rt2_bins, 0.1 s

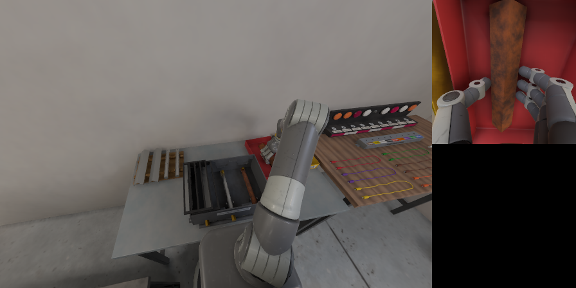R 572 -349 3, 1 1 -100, -7 100 1, 55, tips 0 -40 175, 30 38 178, 0 39 178, -30 39 178. Base. Camera 19 142 788, 68 -12 -72, -18 -98 0

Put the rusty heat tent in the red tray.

0 128 128 129 128 128 128 157 128 128 128 128 128 128 128 128 128 128 128 128 128 128 128
